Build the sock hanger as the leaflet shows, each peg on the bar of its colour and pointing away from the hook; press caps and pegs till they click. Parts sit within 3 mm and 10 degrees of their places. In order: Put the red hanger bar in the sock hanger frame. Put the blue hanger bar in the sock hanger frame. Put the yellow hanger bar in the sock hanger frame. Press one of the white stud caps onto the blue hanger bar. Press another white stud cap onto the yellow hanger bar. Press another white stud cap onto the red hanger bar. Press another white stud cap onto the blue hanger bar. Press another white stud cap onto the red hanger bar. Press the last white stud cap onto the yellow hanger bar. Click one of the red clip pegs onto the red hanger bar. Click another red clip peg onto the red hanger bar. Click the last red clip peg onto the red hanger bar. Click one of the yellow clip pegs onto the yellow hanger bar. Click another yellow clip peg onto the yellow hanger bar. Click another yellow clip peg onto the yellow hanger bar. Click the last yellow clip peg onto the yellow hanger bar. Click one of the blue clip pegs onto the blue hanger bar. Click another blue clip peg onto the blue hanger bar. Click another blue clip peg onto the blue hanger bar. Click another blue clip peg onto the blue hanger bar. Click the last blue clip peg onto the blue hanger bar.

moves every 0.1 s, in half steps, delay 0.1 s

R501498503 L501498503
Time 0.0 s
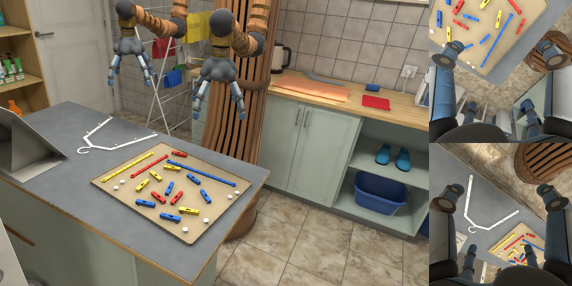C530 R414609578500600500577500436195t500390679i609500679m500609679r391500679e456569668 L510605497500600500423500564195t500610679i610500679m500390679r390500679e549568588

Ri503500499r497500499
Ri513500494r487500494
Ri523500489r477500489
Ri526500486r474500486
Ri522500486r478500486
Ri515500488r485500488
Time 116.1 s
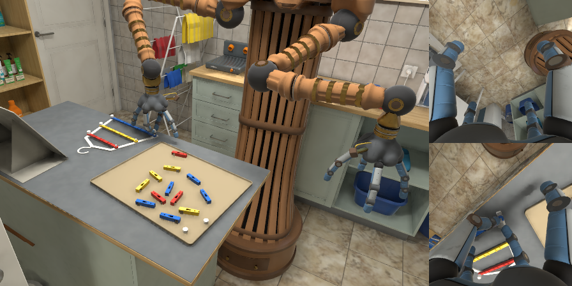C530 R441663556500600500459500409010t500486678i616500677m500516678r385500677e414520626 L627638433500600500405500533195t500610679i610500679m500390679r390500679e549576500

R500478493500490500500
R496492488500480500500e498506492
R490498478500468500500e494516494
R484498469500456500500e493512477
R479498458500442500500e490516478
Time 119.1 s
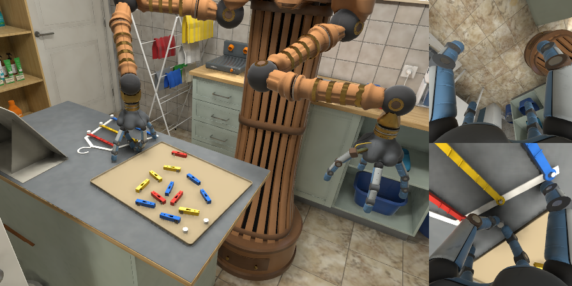C530 R425670527500600500583500444013t500484678i616500677m500517679r385500677e410532605 L627638433500600500405500533195t500610679i610500679m500390679r390500679e549576500

Rm500502500
Rt500498500i502500499r498500499
Ri509500496r491500496
R502496501t500498500i519500490m500501500r484500491
R502484501i520500488m500501500r483500490
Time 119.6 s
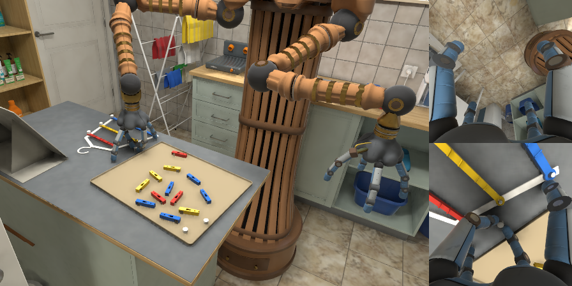C530 R425671527500600500583500444018t500481678i621500675m500519679r380500675e410532605 L627638433500600500405500533195t500610679i610500679m500390679r390500679e549576501

R503472502i516500489r485500491
R503466502i510500492r490500493
R503466502i508500494r491500493
R502476501i506500495r492500494
R502486501
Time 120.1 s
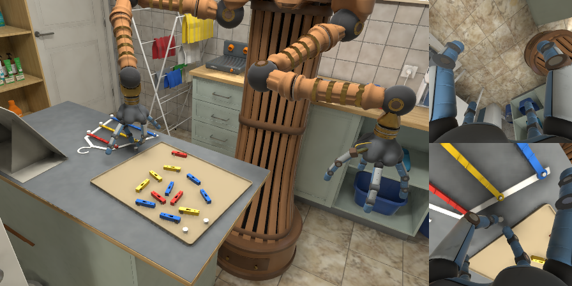C530 R426663527499600500583500444020t500480678i643500660m500520679r360500662e410528607 L627638433500600500405500533195t500610679i610500679m500390679r390500679e549576500

Ri501500499r496500497
Ri504500496
hold
Ri504500496
R503496502i504500496
R503486502500502500500
R502478501500506500500e502486497
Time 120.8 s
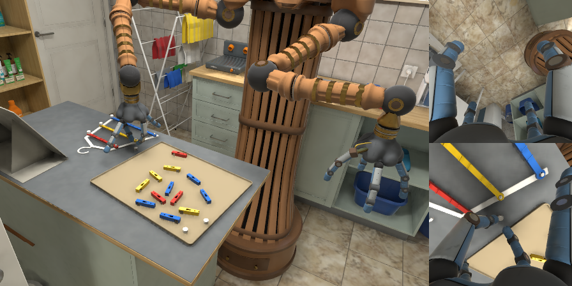C530 R426662527500600500583500444020t500480678i643500660m500520679r354500658e410526608 L627638433500600500405500533195t500610679i610500679m500390679r390500679e549576501

R502482501500514500500e501490498
R504492500500524500500e499504497
R503498502500530500500e498510499
R503502502500528500500
R502506501500518500500
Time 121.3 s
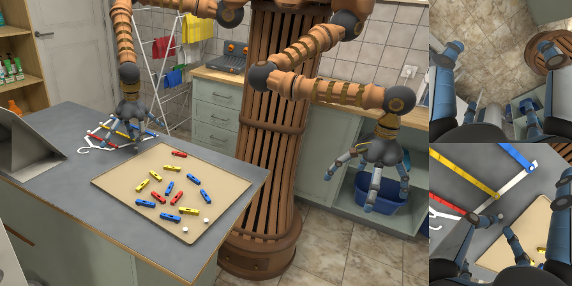C530 R425660528500600500570500428020t500480678i643500660m500520679r354500658e411525608 L627638433500600500405500533195t500610679i610500679m500390679r390500679e549576500

R502512501500510500500
R503512502
R503510502
hold
R502500501
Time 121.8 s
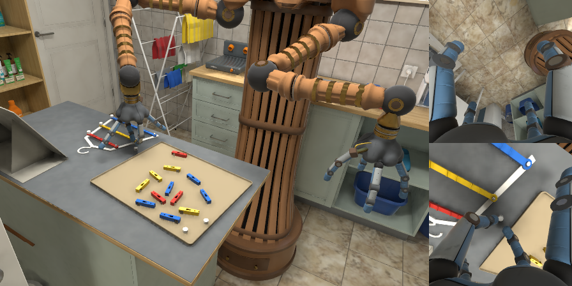C530 R426663528500600500565500424020t500480678i643500660m500520679r354500658e410528608 L627638433500600500405500533195t500610679i610500679m500390679r390500679e549576501

hold
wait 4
R504514500
R506528499e497522486
R504530498e497522486
R503526499e497520489
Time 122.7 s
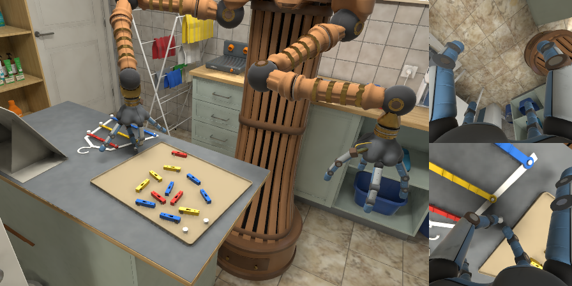C530 R426666527500600500565500424020t500480678i643500660m500520679r354500658e410530607 L627638433500600500405500533195t500610679i610500679m500390679r390500679e549576501

R503518502
R503508502
R502502501
hold
Rt500502501i503500497m500498501
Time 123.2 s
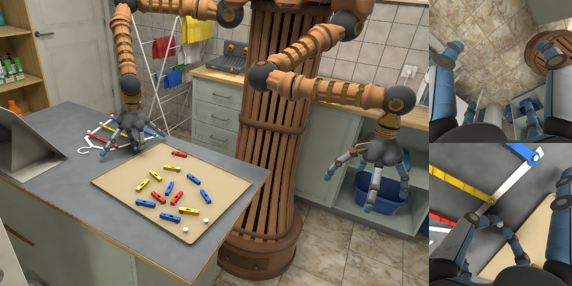C530 R426671527500600500565500424019t500480678i643500660m500519678r354500658e410533606 L627638433500600500405500533195t500610679i610500679m500390679r390500679e549576500

Rt500504501m500496501
Rt500504500
Rt500506500m500494500
Rt500502499m500498499
Rt500505497i502500498m500493496r501500501
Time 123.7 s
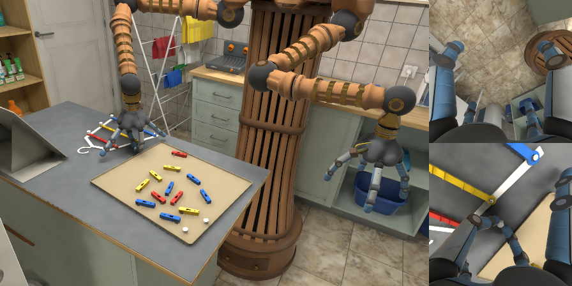C530 R426670527500600500565500424013t500484679i642500661m500516679r354500658e410533606 L627638433500600500405500533195t500610679i610500679m500390679r390500679e549576501

Rt500508494i498500501m500487492r505500505
Rt500510494i494500505m500484491r510500508
Ri493500505m499485492
Ri495500504r508500506
Ri495500503r508500506
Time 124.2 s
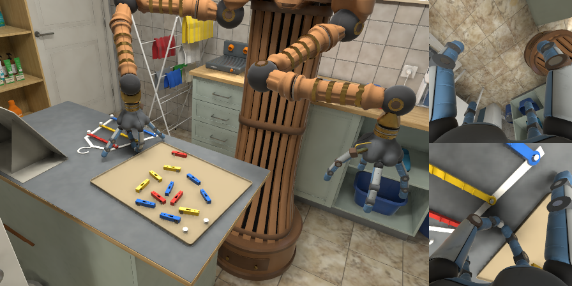C530 R426671527500600500565500424010t500485678i635500667m500515678r362500664e410534606 L627638433500600500405500533195t500610679i610500679m500390679r390500679e549576501

Ri494500504r508500505
Rr508500505
R502496504i494500503r507500504
R504478505500502500500i496500502r508500505
R506458506500504500500i496500502m500486492r507500504
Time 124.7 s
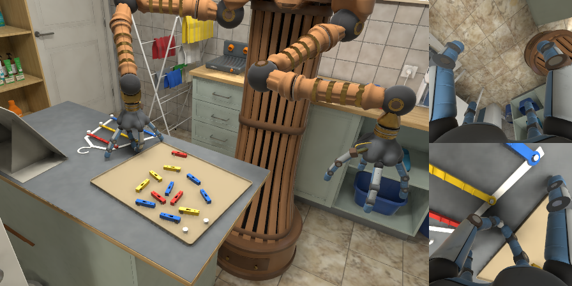C530 R426671527500600500565500424010t500485678i627500672m500515679r373500672e410533606 L627638433500600500405500533195t500610679i610500679m500390679r390500679e549576501

R509446515500514500500i495500502
R517448529500524500500
R525468546500538500500i495500502r502500500e506480539
R532490558500552500500i495500502e505496548
R538500568500562500500r502500501e507510556
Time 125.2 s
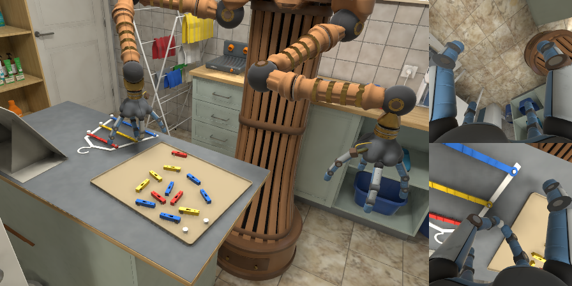C530 R429659533500600500549500413010t500485678i619500675m500515679r381500676e411525614 L627638433500600500405500533195t500610679i610500679m500390679r390500679e549576500

R540500575500566500500r503500501e510512567
R540498572500564500500e512514571
R533498563501558498500e514518565
R526500549501544498500e513518548
R521500534500530500500e509514534
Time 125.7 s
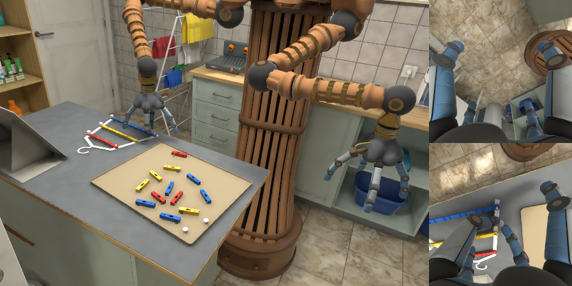C530 R438659552500600500492500400010t500485678i616500677m500515679r385500677e415528633 L627637433500600500405500533195t500610679i610500679m500390679r390500679e549576500

R513506520500516500500
R506514509501506498500
R502516504
R503512502
hold
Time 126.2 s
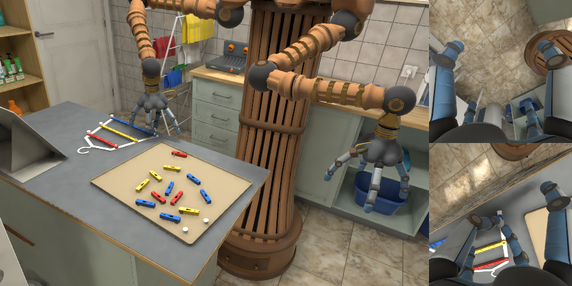C530 R441662557501600500477500403010t500485678i616500677m500515679r385500677e416532639 L627638433500600500405500533195t500610679i610500679m500390679r390500679e549576500

hold
R502498501
hold
R502498501499502502500
hold
hold
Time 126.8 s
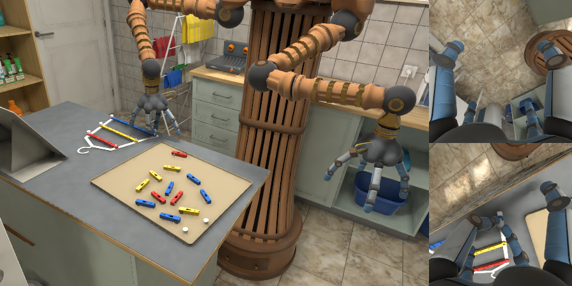C530 R441663557500600500476500403010t500485678i616500677m500515679r385500677e416533639 L627638433500600500405500533195t500610679i610500679m500390679r390500679e549576500

hold
R503502499t500511494m499483490
R502506501
R502508501
R502510501
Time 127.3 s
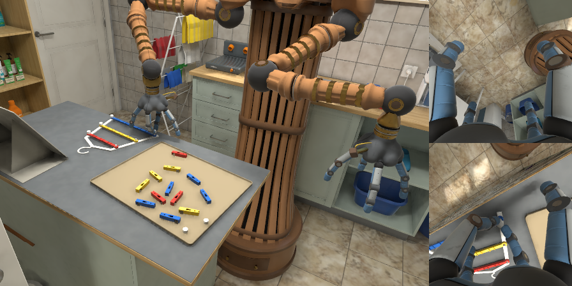C530 R441664557500600500476500403010t500485678i616500677m500515678r385500677e416534639 L627638433500600500405500533195t500610679i610500679m500390679r390500679e549576500

R502510501
R503510502
R503510502
R504510500
R502508501
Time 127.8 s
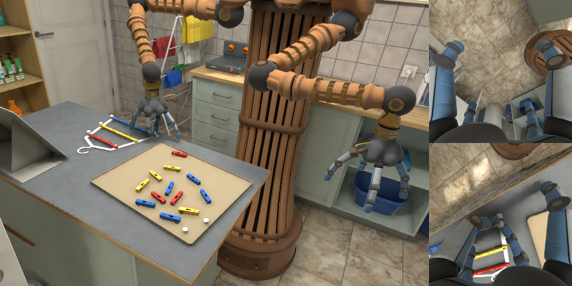C530 R441667557500600500476500403010t500485678i616500677m500515678r385500677e416537639 L627638433500600500405500533195t500610679i610500679m500390679r390500679e549576500

R502508501
hold
hold
R502502501t500506497m500491495
R502498501t500501500m500499500
R502498501t500499500m500501500
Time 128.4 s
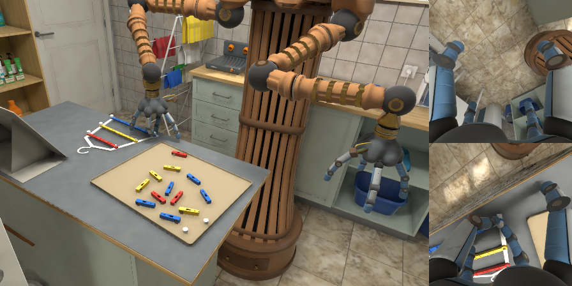C530 R441667557500600500476500403011t500485679i616500677m500515678r385500677e416537638 L627638433500600500405500533195t500610679i610500679m500390679r390500679e549576501

R502498501t500498500m500501500
R503494502t500498499m500502499
R503490502t500498499m500502499
R503480499m500502500
R505470496t500499500i509500496r491500496
R510466485t500499501i519500490m500502501r481500490e495476478
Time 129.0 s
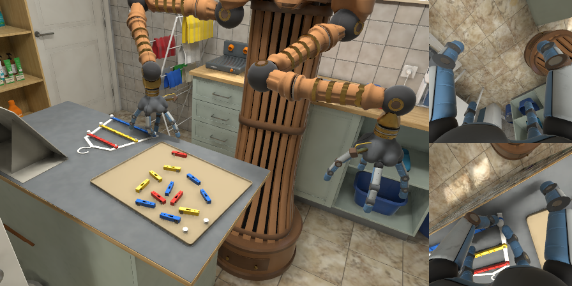C530 R441665556500600500476500403017t500481678i616500677m500518678r385500677e416535639 L627638433500600500405500533195t500610679i610500679m500390679r390500679e549576500

R512470470500498500500i520500488r480500488
R520482449i516500489r482500488
R527492427i513500490r487500490
R534498408i509500493r491500493
R538498394500498500500i506500495r494500495e480530381
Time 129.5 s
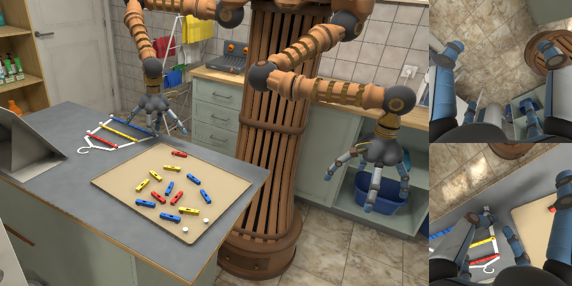C530 R445659545500600500477500403020t500480679i639500663m500519679r360500662e413534628 L627638433500600500405500533195t500610679i610500679m500390679r390500679e549576500

R543500386e485528370
R544498381
R545498379499498502500i501500499
R544496381
R544498381498498499500e518526381
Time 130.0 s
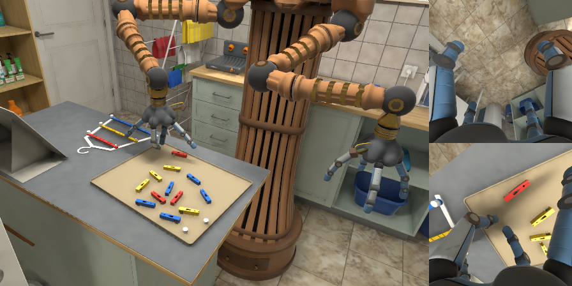C530 R455659513500600501478501402020t500480679i645500658m500519679r354500658e410542594 L627638433500600500405500533195t500610679i610500679m500390679r390500679e549576501

R544498381498498499500e525520381
R544498381e532520381
R544498381497498501500e539522385
R542496380
R542496380497498501500
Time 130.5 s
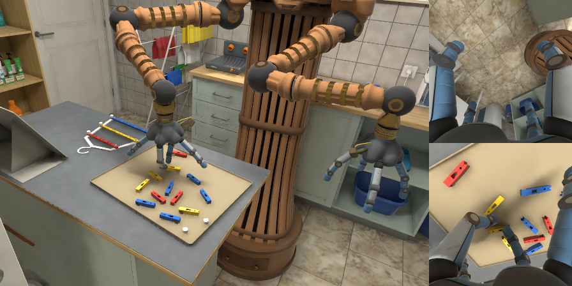C530 R466660480501600501480501402020t500480679i646500658m500519679r354500658e417548561 L627638433500600500405500533195t500610679i610500679m500390679r390500679e549577501

R543498383e560520393
R543498383499498502500
R544498381497496501500
R543498383e578520405
R540498383496498502500e587514406
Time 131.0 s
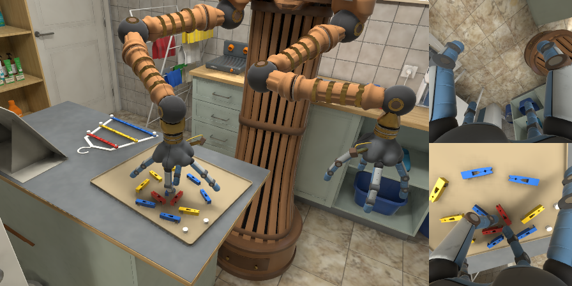C530 R478659446501600502482502402020t500480679i646500658m500519679r354500658e433554533 L627638433500600500405500533195t500610679i610500679m500390679r390500679e549576501

R538498390
R533498405
R527496423
R521496444496498502500m500501500
R512498462
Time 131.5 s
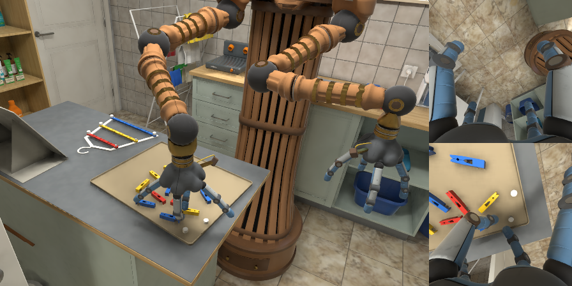C530 R487659417501600502483502402020t500480679i646500658m500520679r354500658e456558512 L627638433500600500405500533195t500610679i610500679m500390679r390500679e549576501

R506504480
R501508494
R500508500e514506492
R499506502e513504494
R501502503e511506493
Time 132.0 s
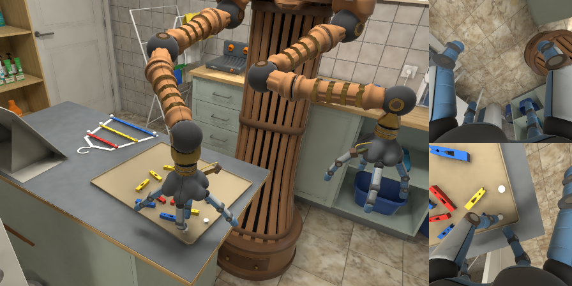C530 R489661412500600500483500401020t500480679i646500658m500520679r354500658e462560508 L627638433500600500405500533195t500610679i610500679m500390679r390500679e549576501

hold
hold
hold
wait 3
R502498504
hold
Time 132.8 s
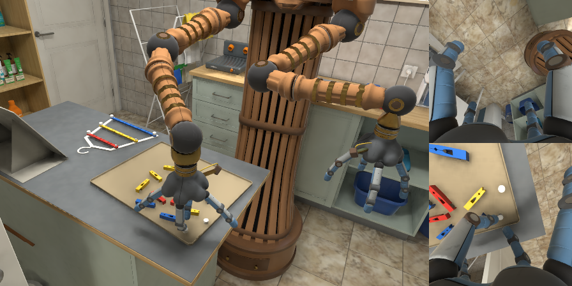C530 R489662412500600500483500401020t500480679i646500658m500520679r354500658e462559508 L627638433500600500405500533195t500610679i610500679m500390679r390500679e549576501

R501498503
R501498503
hold
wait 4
R503514502
R503530502
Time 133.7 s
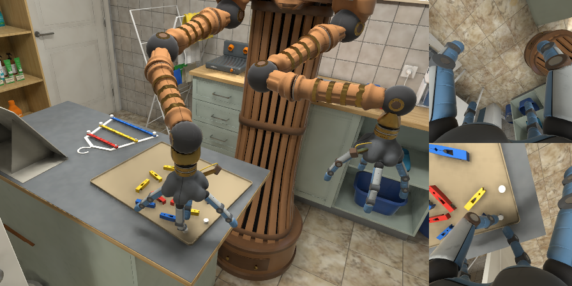C530 R489662412500600500483500401020t500480679i646500658m500520679r354500658e462559509 L627638433500600500405500533195t500610679i610500679m500390679r390500679e549576501

R503534502
R503526502
R502516504
R502508504
hold
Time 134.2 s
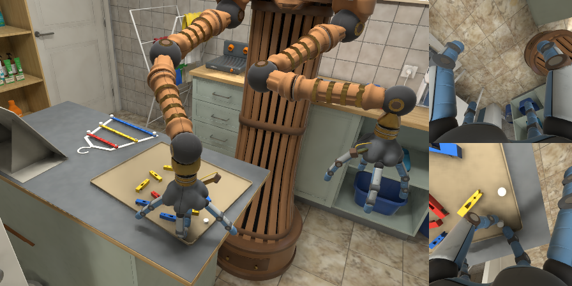C530 R489670412500600500483500401020t500480679i646500658m500520679r354500658e464565508 L627638433500600500405500533195t500610679i610500679m500390679r390500679e549576501

R502500501t500503500m500498500
Rt500505500m500496500
Rm500496500
Rt500505500m500495500
Rt500501499m500497499
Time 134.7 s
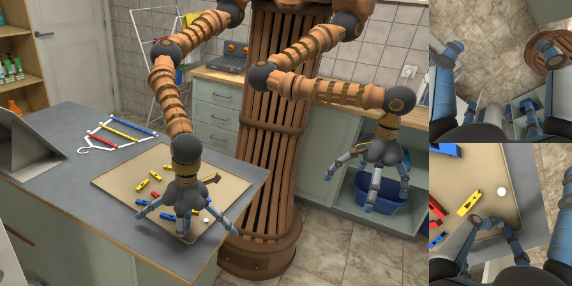C530 R489670412500600500484500401013t500485679i646500658m500518679r354500658e465565508 L627638433500600500405500533195t500610679i610500679m500390679r390500679e549576501

Rt500505496i496500504m500492495r504500504
Rt500509494i492500506m500487491r508500506
Rm500487492
Ri492500506r508500506
Ri492500506r508500506
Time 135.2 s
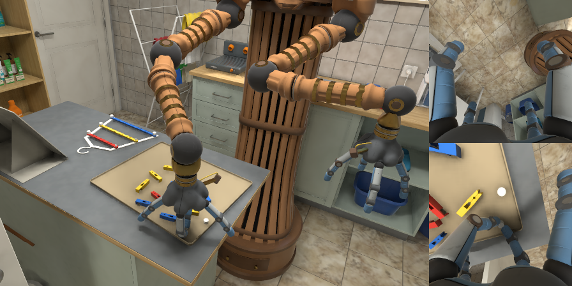C530 R489670412500600500483500401011t500486678i638500664m500516677r362500664e465565508 L627638433500600500405500533195t500610679i610500679m500390679r390500679e549576501

Ri492500505r508500505
Ri492500505r508500505
Ri492500505r508500505
R501496503i492500505r508500505
R500480504t500509495i491500505r509500505
